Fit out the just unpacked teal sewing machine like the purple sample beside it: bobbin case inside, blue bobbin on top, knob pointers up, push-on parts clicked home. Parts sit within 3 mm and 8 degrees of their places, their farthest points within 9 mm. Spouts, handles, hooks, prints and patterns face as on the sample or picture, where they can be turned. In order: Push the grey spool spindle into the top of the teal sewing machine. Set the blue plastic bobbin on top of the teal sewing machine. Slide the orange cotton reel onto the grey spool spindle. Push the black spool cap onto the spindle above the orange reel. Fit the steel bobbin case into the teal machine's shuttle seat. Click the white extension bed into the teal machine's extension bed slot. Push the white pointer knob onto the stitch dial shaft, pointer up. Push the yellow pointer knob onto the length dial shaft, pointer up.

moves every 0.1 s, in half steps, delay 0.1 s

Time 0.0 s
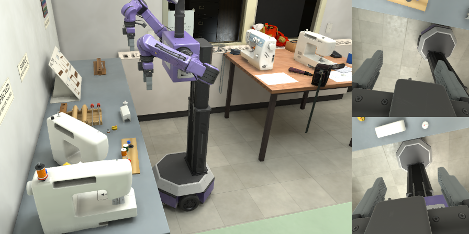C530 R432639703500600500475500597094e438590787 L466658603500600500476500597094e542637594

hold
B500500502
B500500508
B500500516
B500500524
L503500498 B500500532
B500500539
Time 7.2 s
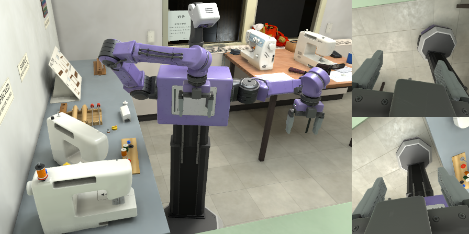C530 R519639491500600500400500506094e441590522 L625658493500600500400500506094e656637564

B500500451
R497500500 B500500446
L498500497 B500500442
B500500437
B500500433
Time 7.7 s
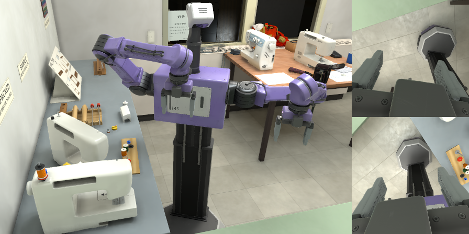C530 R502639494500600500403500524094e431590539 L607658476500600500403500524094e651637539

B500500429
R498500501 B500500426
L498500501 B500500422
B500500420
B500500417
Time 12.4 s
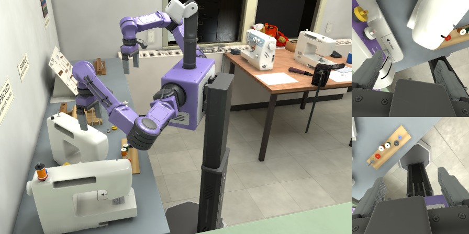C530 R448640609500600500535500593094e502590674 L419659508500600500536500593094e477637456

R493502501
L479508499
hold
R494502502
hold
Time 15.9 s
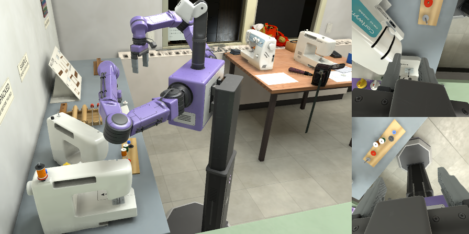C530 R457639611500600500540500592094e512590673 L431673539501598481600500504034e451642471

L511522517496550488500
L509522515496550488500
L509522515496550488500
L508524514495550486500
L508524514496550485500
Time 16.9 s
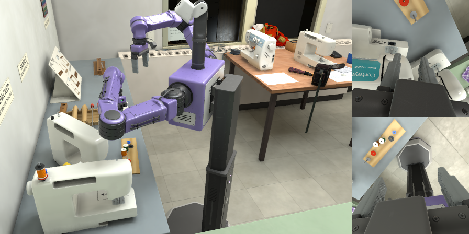C530 R457639611500600500540500592094e512590673 L434682545502596473578481440034e445642477

L509524508498550484500
L508526507498550484500
L509526505499550486500
L509526505499550486500
L509526505501550484500
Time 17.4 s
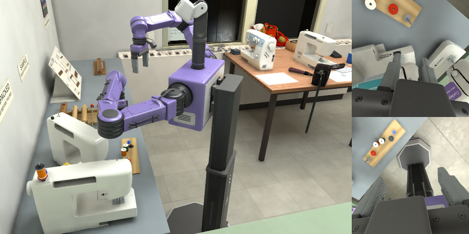C530 R457639611500600500540500592094e512590673 L436688546503595470550473418034e443642479

L508526504499550483500
L508526504499550483500
L508526501498550484500
L508526501499550483500
L508526501499548483500
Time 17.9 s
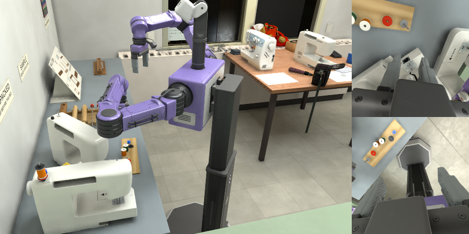C530 R457639611500600500540500592094e512590673 L438693547503595468516468407034e442643481

L507526499501548484500
L509526498501550484500
L509528498501550484500
L509528498501550482500
L508528497501548482500
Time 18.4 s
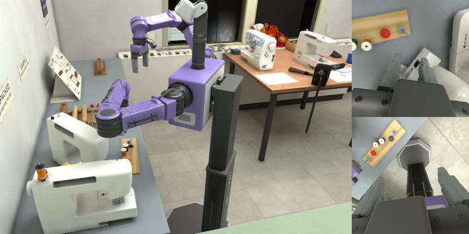C530 R457639611500600500540500592094e512590673 L439698547502594467480468407034e441643481

L508528497501550482500
L508528494501550484500
L508528494501550484500
L508528494502548483500
L508528494502548483500
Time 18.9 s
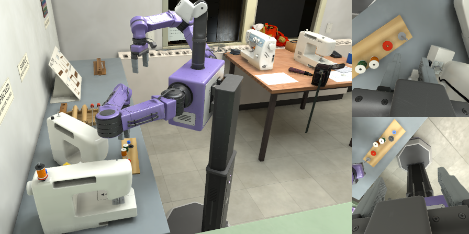C530 R457639611500600500540500592094e512590673 L441704546502594466446472420034e441644481

L507528492502548483500
L507528492502550483500
L505528491502550483500
L507528489502550483500
L507530489502550483500
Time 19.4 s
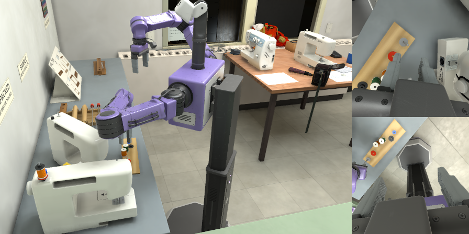C530 R457639611500600500540500592094e512590673 L442710545502594467420481443034e442644480

L507530489502550483500
L506530488501550484500
L506528488501548484500
L506528488502546486500
L506526488502544486500
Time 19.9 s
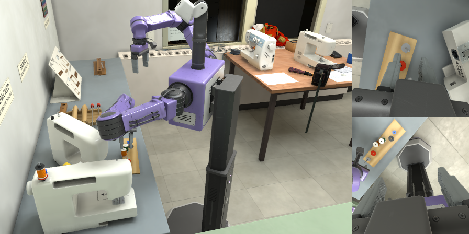C530 R457639611500600500540500592094e512590673 L443716542501594467404491474034e443645479

L504524489503538488500
L503522490503530490500e510510490
L502522493501518494500
L501524494500510497500
L500518497
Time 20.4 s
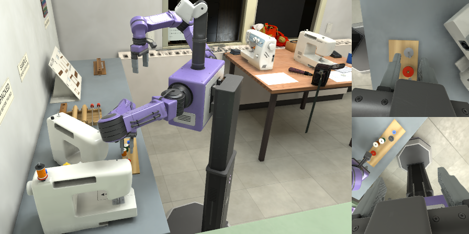C530 R457639611500600500540500592094e512590673 L444721540500595468400499498034e445646477

hold
hold
hold
hold
L501514494
L500530490
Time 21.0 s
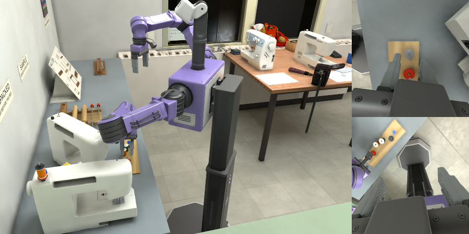C530 R457639611500600500540500592094e512590673 L444723540500595468400500500034e445647477

L501554484
L499568483
L501570484
L500564487
L501550492
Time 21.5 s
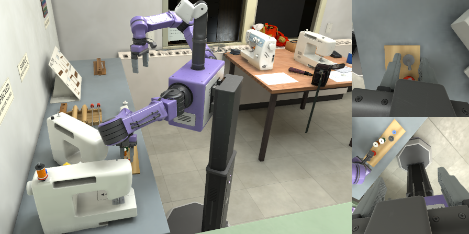C530 R457639611500600500539500592094e512590673 L444733537500595468400500500034e445650477

L501536494
L500522497
hold
hold
hold
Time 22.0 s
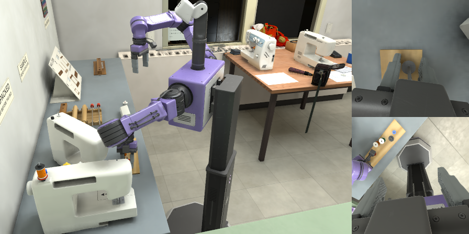C530 R457639611500600500540500592094e512590673 L444740536500595468400500500034e445652478

L500500500500500500466
hold
hold
hold
hold
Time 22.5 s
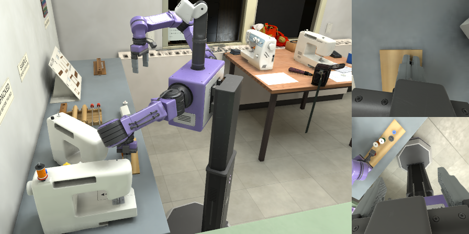C530 R457639611500600500540500592094e512590673 L444740536500595468400500500005e445652478

hold
L500484500
L501468502
L496452505498504497500
L493442511495506494500
L480426523494514489500e485480517
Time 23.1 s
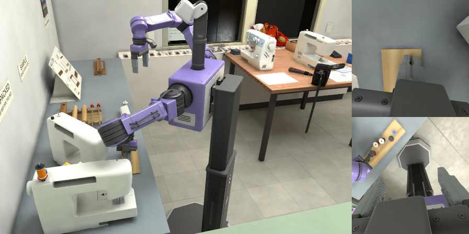C530 R457639611500600500540500592094e512590673 L444736536500595468400500500005e445650477

L470410536492520486500
L454394546492526483500
L444386549492528483500
L435382550492530483500
L428384548496532485500
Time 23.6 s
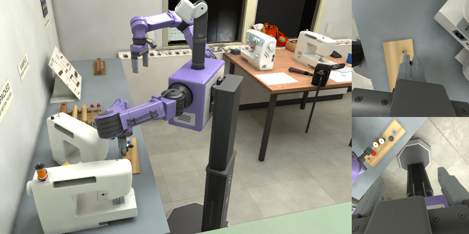C530 R457639611500600500540500592094e512590673 L437719543503593463401509514005e440644483

L422386546499534488500
L416388542501534492500
L408392538504534495500
L403394535506534498500
L395398531508536504500e500450526
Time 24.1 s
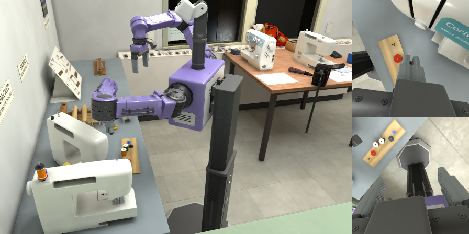C530 R457639611500600500540500592094e512590673 L422696552502592461408517535005e436631492

L391402526511534507500
L386406523511534511500
L379412518513532513500
L376418513512530516500
L371424507513528517500
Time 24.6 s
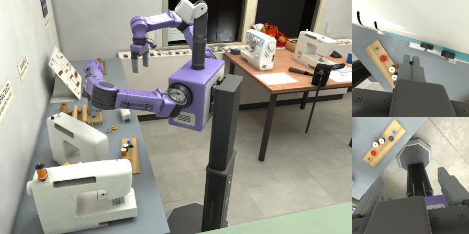C530 R457639611500600500540500592094e512590673 L400677557490594468418511556005e436622497

L368432499509520515500
L364440491506512511500
L362456483502506506500
L366470477
L378494473
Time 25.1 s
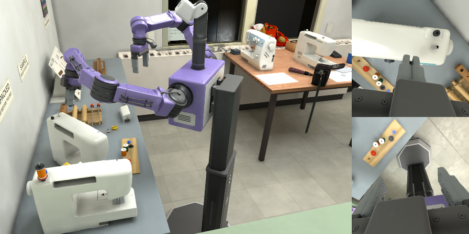C530 R457639611500600500540500592094e512590673 L374663557480595476426501567005e435618503

L396514474
L424536478
L452548484e485536517
L477550490
L491542495501500502500
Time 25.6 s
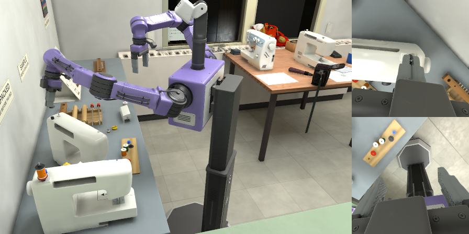C530 R456639611500600500540500592094e512590673 L354665553479595476426501567005e431620513

L498526497
L500514500
hold
hold
hold
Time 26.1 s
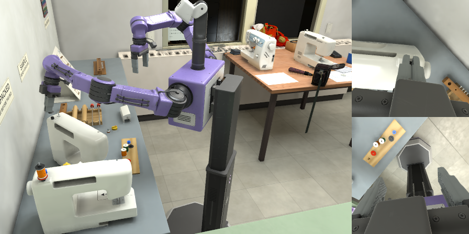C530 R457639611500600500540500592094e512590673 L353671552478595476426500567005e430624512

hold
L501504502
L503510500
L503512500
L503514500
L500514500
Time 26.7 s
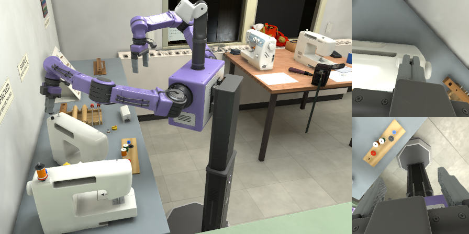C530 R457639611500600500540500592094e512590673 L353672552478595476426500567005e430624512

L500514500
L500514500
L501514502
L501514502
L501514502
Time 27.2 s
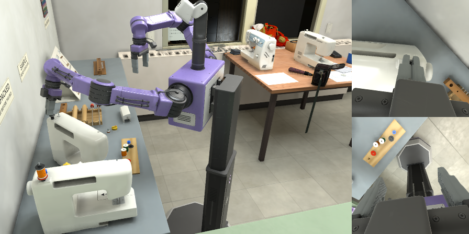C530 R457639611500600500540500592094e512590673 L353675552478595476426500567005e430626511

L501516502
L501516502
L501516502
L501520502
L501526502
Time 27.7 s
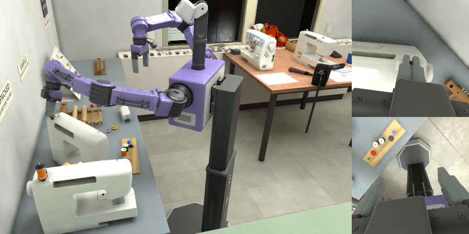C530 R457639611500600500539500592094e512590673 L353676552477594476426499567005e430626511

L501530502
L501534502
L501540502499500496500
L501544502
L501548502
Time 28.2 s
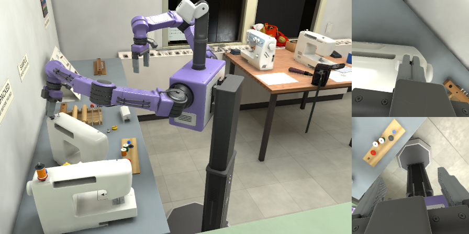C530 R458639611499600500539500592094e512590673 L353676552476594476426498567005e430627511

L494504502500500500500
hold
R491502502
L494504502500500500500
hold
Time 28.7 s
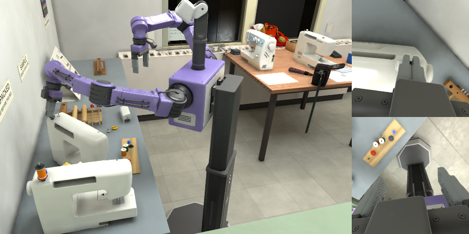C530 R457639611500600500539500592094e512590673 L353677552476594476426499567005e430626511

hold
L498502501500500500500
hold
hold
hold
L498502501500500500512
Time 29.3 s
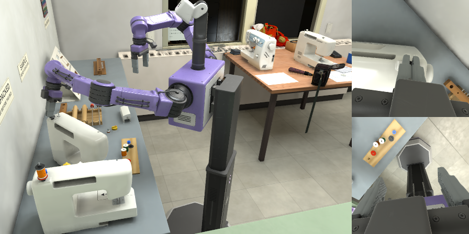C530 R457639611500600500540500592094e512590673 L353677552477594476426499567005e430626511

hold
hold
hold
L500496500
L500484500501500502500
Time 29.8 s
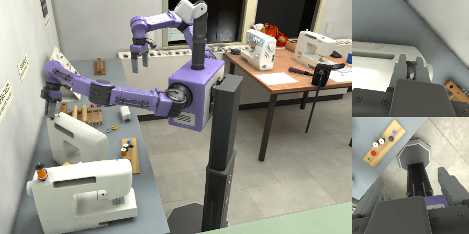C530 R456639611500600500540500592094e512590673 L353677552477594476426499567017e430626511

L498470501
L509462508501500502500
L523462520
L552474538503500500500
L579490556505500496532
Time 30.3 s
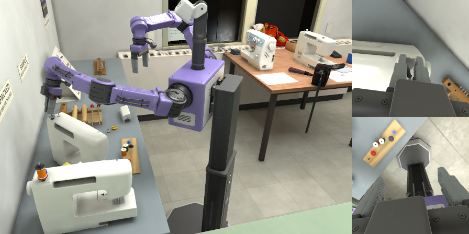C530 R456639611500600500540500592094e512590673 L354672553476594477426498567017e430624511

L603508567511500491500
L620524574517500487500
L629538572522498483500
L636548567522498483500
L637554559519496482500e502540463
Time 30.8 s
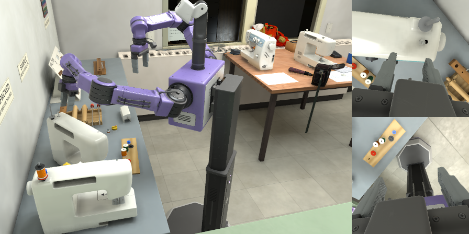C530 R457639611500600500539500592094e512590673 L373673566481597484426497567049e432623506

L638556550515494483500
L639562539511490484500
L640564531507488487500
L639570516503484490500
L636572503498482494500
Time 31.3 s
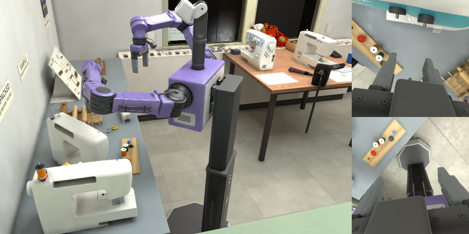C530 R456639611500600500540500592094e512590673 L400685575491599493423498563049e432630500

L631578487490480497500
L626584473486478501500
L615590459480476503500e496534498
L604596447475474507500e494538505
L587604435470472510500
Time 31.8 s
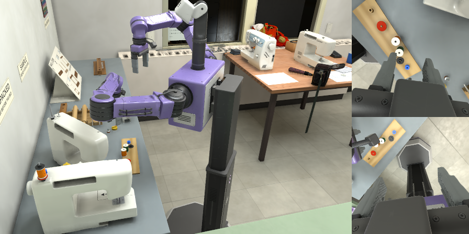C530 R457639611500600500540500592094e512590673 L426700573493599486415501552049e432636497

L570610428468472515500
L549614426468472517500
L531614433468472517500
L516606445472476516500
L505592458477482513500
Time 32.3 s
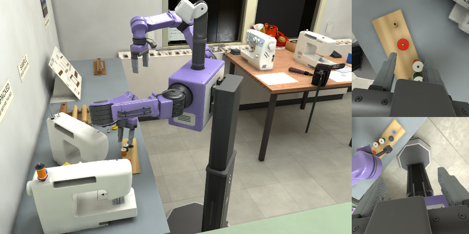C530 R457639611500600500540500592094e512590673 L439722560489593465406502534049e430644501

L501570472486488508500
L499550483
L500530490497498502500
hold
hold
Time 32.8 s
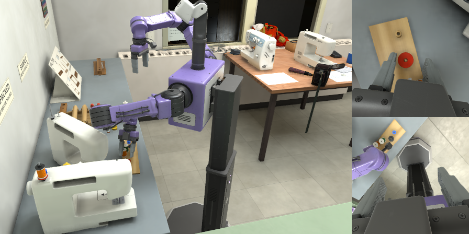C530 R456639611500600500540500592094e512590673 L439736554487588454403499525049e429650506

hold
hold
L505506496
L510514490500500497500e505514486
L510524487
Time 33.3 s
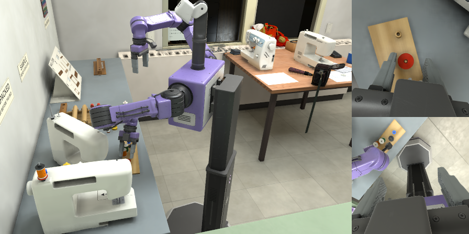C530 R456639611500600500540500592094e512590673 L440737553487588454403499525049e429651506

L506532488
L501530492
L499524493
L499516496
hold
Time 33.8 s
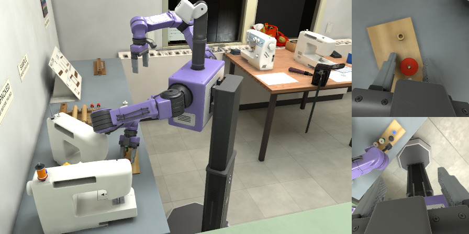C530 R456639611500600500540500592094e512590673 L441742551488588454403500525049e430654505

hold
L500502500
L500500500500500500482
hold
hold
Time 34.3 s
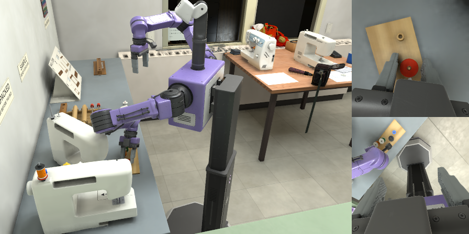C530 R457639611500600500540500592094e512590673 L441743551488588454403500525032e430655504

hold
hold
hold
hold
hold
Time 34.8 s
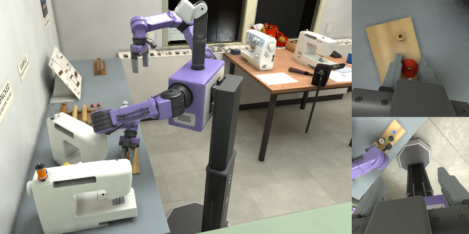C530 R457639611500600500540500592094e512590673 L441743551488588454403500525031e430655504

hold
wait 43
L500484500
L500464500
L498432501500502500500
L496404501
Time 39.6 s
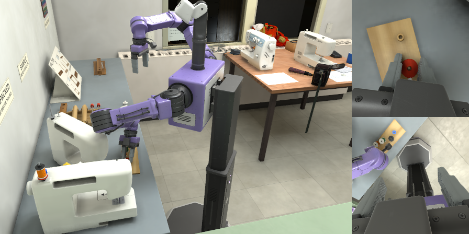C530 R456639611500600500540500592094e512590673 L441741551488588454403500526031e430654504

L488382501500504500500
L480368500500504500500
L469364499500506500500e517428469
L457362500500506500500
L446366499498506501500
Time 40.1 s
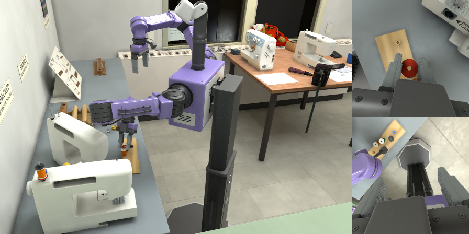C530 R457639611500600500540500592094e512591673 L438719551487588455404500528031e431640499

L436370502498506501500
L426374502497506500500
L417380501499506498500
L410386501500508500500
L403392502500508500500
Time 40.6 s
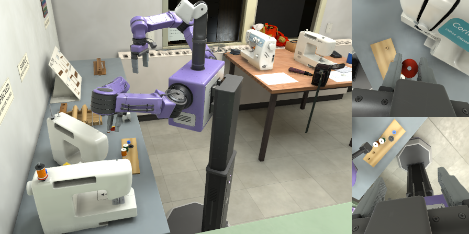C530 R457639611500600500540500592094e512591673 L425694551485588455405500532031e436626494

L397398501500508500500
L390402502498508501500
L384410501498508501500e504462525
L380414502500508503500
L377422502501508502500
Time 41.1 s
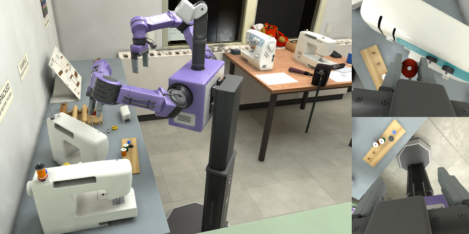C530 R457639611500600500540500592094e512591673 L404673552482588456407500537031e439616496

L374428501501508502500
L369436501500508503500
L367442502500508503500
L367452502500508503500
L373462502
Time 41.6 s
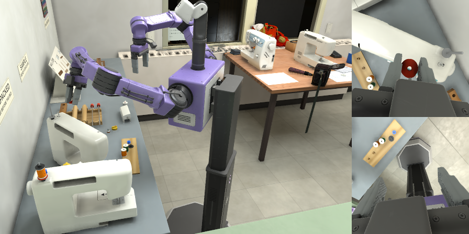C530 R457639611500600500540500592094e512591673 L379659552480588457409500542031e437611506

L387478501498506501500
L404490501500506503500
L433508501
L457522500
L477532500
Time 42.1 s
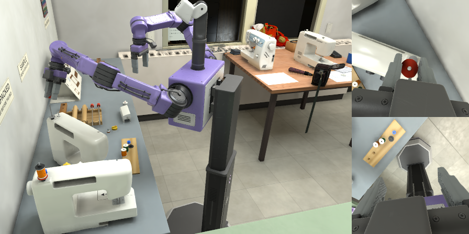C530 R456639611500600500540500592094e512591673 L358654552479588458411500545031e434612521

L490530500
L496522501
hold
hold
hold
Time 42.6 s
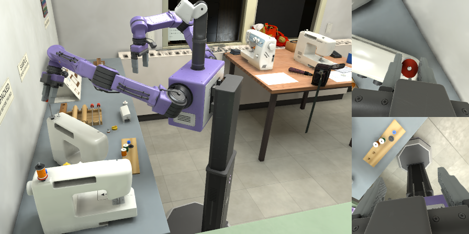C530 R456639611500600500539500592094e512591673 L355659552478588458411499546031e432615522

hold
L500512500
L498520501
L498526501
L498524501
L500520500
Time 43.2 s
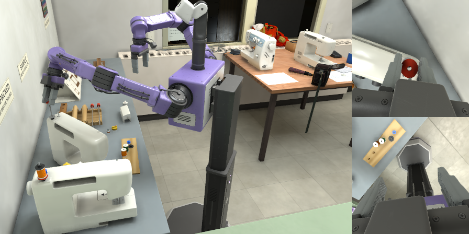C530 R457639611500600500540500592094e512591673 L355661552478588458411499546031e432617522

L500520500
L500520500
L500524500
L500538500
L500552500
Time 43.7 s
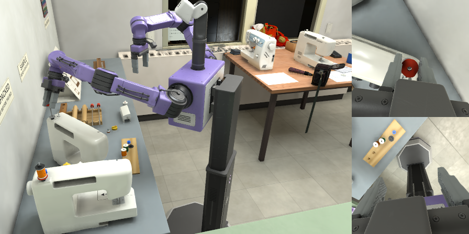C530 R457639611500600500540500592094e512591673 L355666553478588458411499546031e431618521

L500560500
L500560500
L500548500
L500536500
L500520500
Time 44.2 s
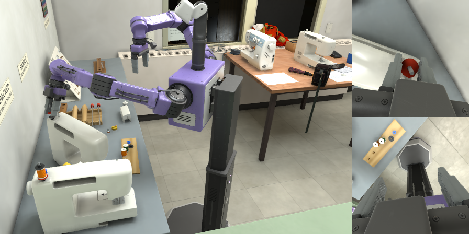C530 R456639611500600500540500592094e512591673 L354676553478588458411499546031e429623520

hold
hold
hold
hold
L500500500500500500512
hold
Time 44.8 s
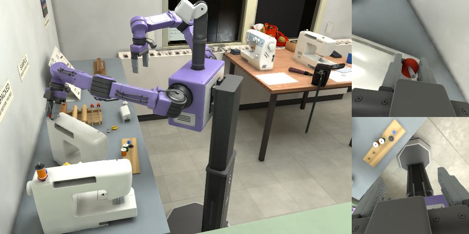C530 R457639611500600500540500592094e512591673 L354679553478588458411499546031e429624520

hold
hold
L503490500
L501474502e503494498
L502446503507498502500
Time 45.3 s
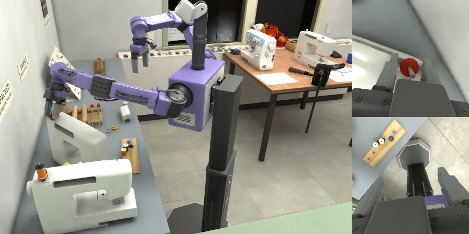C530 R456639611500600500540500592094e512591673 L354679553478588458411499546043e429624520

L505416506518494507500
L515398513527490509500
L529394521531488511500
L546414530532486508500
L562442541532486508500
